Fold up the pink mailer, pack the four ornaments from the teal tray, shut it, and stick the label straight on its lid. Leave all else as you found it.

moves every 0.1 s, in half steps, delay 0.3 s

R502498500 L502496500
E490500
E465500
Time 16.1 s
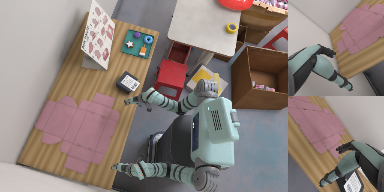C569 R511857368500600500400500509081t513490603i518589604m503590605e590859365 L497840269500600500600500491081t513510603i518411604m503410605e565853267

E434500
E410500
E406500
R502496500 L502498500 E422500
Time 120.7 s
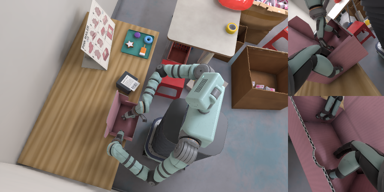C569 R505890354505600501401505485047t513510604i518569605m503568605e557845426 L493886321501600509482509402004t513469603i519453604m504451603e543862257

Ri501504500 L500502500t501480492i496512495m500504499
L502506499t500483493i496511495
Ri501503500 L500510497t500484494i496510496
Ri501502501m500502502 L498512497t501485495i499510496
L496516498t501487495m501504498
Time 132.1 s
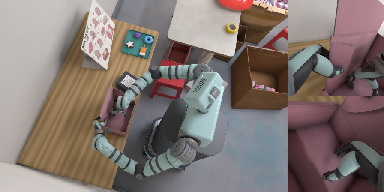C569 R488887361536593500407536495062t513502604i517577605m503577605e546833416 L465859345545559567583500445003t513472604i517455605m503457604e525852265

Ri500504500m500505500 Lt500502500i500498500m500498500
R501500502m500506500 L503498500t499502500i500498500m500497500
Ri500501500 Lt499505500i500492500m500493501
Rm500507499 Lt499511500i500485500m500485501
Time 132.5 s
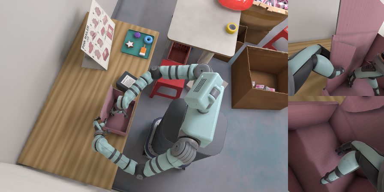C569 R488887361535593501407535495079t513492604i518585605m503583606e546833416 L464860344545558568583500445008t514475604i517452605m503455604e525852265

Rm500507499 Lt499518499i501478499m500485501
Lt499524499i501480500m500483501
Rm500505500 Lt500525497i501485500m500482500
Rm500505500 Lt500520497i500493500
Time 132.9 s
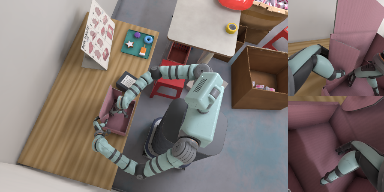C569 R487887361535594501406535495081t513492604i518586605m503586605e546833416 L465860344545558568583500445032t513485604i517439605m503443605e525852265

Li500497500
Lt500497501
Rm500503500 Lt500490502
R508514504499500496500m501502500 Lt500489503
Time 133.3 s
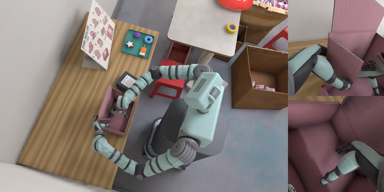C569 R487887361535594501406535495081t513492604i518586605m503588605e546833416 L465860344545558568583500445073t512511602i517425605m503425605e525852265

R517538510502500489500 Lt501490502
R523556515502500486500m500501501 L502498499t501493501
R522556514 L498502494t501494501
R494500502499500498500t500501500i500498500m499496504 L496500505
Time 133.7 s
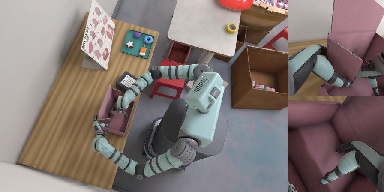C569 R488887361535594501406535495081t513492604i518586605m504590602e546833415 L465859344545558568583500445065t512502604i517424605m503425605e525852265

Ri500498500m499495505
Ri500499500m499496503 L499496506
hold
R510504503m499498501 Lt501499500
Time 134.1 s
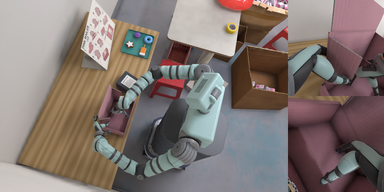C569 R487887361532595501405532495080t513493604i518585605m504587605e546833416 L464860344545558568583500445061t513497605i517424605m503425605e525852265

R507504503 Lt501500500
R505504504 Lt501501500
Rm499495501
R510492503t500499500i500501500m499496501 L499498488498500501500t500501500
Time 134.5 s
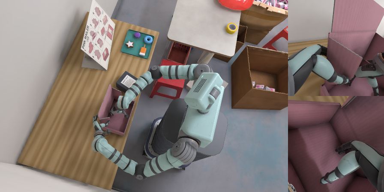C569 R487887361533594501406533495081t513494604i518585605m504588606e546833416 L465860344545558568583500445060t513497605i517424605m503425605e525852265

R516474501500500500500 L493500466493498505500t500501499
R523444501497496510500t500499500m500500499 L491502443489498508500
R538418505492492520500m501502499 L495506425484500512500t500501500
R552412517489492525500 L515506431480504517500t500499500
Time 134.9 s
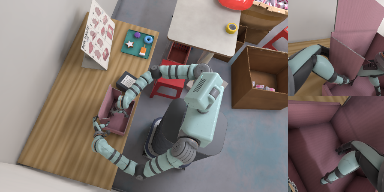C569 R488885361533594501406533495080t513493604i518586605m503584606e546832418 L463860341544560567584500445061t513498605i517424605m503425605e526852263

R560424533491492526500 L540506452478512521500
R564452555496492522500 L560506470476516522500
R566486576503492518500 L569508476476518522500e534500461
R566504586505494514500 L570508477476518522500e536500464
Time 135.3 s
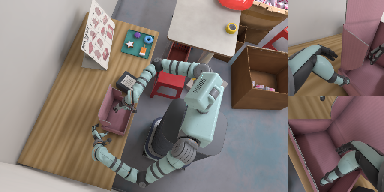C569 R497868365515599496402515488081t513492604i518586605m504586605e551830434 L466862326538574556582502442061t513498604i517424605m503425605e530849252

R564506590505496511500 L571508476476518522500e535496463
R543504595505502507500 L560510487474514516500e519490472
R510502601504510502500 L540512504470506506500e490484493
R492500606502514499500 L520512515470500499500
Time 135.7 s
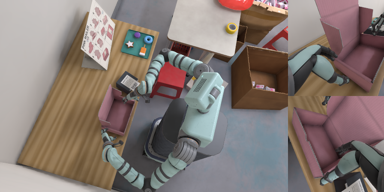C569 R511867382503600499401503484081t513492604i518586605m504586605e567831452 L480865320529588537573504432061t513497604i517424605m503425605e538849243

R494498605500516500500 L507510517474498499500
R503496604500516500500 L504508512483498500500
R507496603500516500500 L506512508
R510494601500516500500 L505516504499500498500
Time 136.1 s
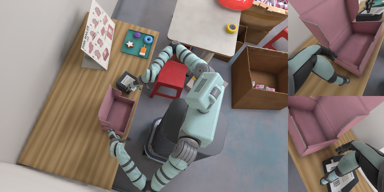C569 R511867405502600500400502493081t513492604i518586605m504586605e581827464 L486868321528595517572491431061t513497604i517424605m503425605e535845242

R509494599502516499500 L503518500
R506496599502516499500 L502514499
R506498599501516502500
R506502601501516502500
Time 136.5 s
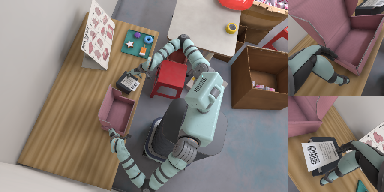C569 R512867427503600499400503505081t513492604i518586605m504586605e594820472 L486872322528595514572489431060t513497604i518424605m503425605e534846244

R506508601502516499500
R505512600502516499500
R505512597500516500500 Li499500501
R504510595501516502500
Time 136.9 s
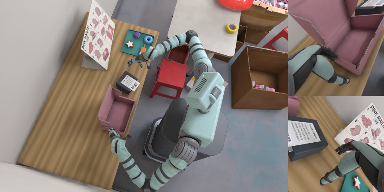C569 R514868450502600499402502517081t513492604i518586605m504586605e604815475 L486872322527595515572490431060t513497604i518424605m503425605e535847244

R506510599503516500500
R506510599502516499500
R506510601500516500500
R505510600501516502500
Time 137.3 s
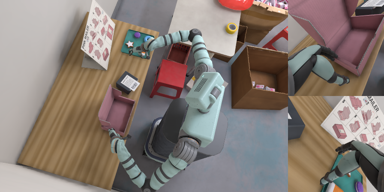C569 R515871472502600499404502529081t513492604i518586605m504586605e608813476 L486872322527595515572490431060t513497604i518425606m503425605e535847244

R505510597503518500500
R507510596502518499500
R506510599502516499500
R505510600503516500500 Li498498499
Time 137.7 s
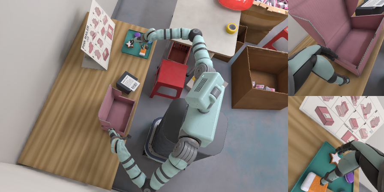C569 R516874494502600498409502541081t513492604i518586605m504586605e608813475 L486872323527595515572491431060t513497604i518425606m503425605e535847244

R504508595501514502500
R502508579501512502500
R501506556502510499500 Li499498500
R500500532502508499500
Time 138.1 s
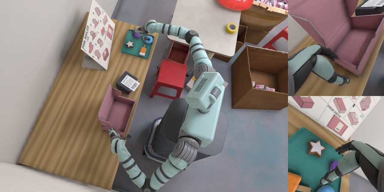C569 R518876517502600498414503551081t513492604i518586605m504586605e601817474 L486872323527595515572490431060t513497604i518425605m503425605e535847244

hold
R499496498
hold
Li499498501
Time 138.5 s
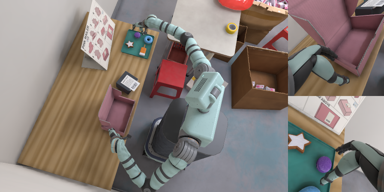C569 R518878525502600498417503556081t513492604i518586605m504586605e596819472 L486872323527595515572490431060t513497604i518425605m503425605e535847244

hold
hold
R499496496
R499494496
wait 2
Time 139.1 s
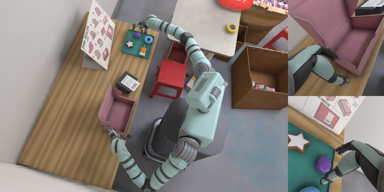C569 R518878525502600498417503556081t513492604i518586605m504586605e596819472 L486872323527595515572490431060t513497604i518425606m503425605e535847244

hold
R499514498t500506500i500495500m500495500 Li499497499
R499532498t500512500i500489500m500489500
R500540497t500512500i500489500m500489500
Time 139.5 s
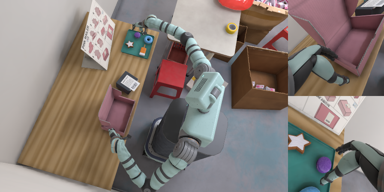C569 R518877525502600498417503556081t513492604i518586605m504586605e596819472 L486872323527595515572491431060t513497604i518425606m503425605e535847244

R500540497t500511500i500489500m500488500
R500536497t500512500i500489500m500488500
R499528498t500511500i500489500m500488500
R499514498t500505500i500496500m500495500
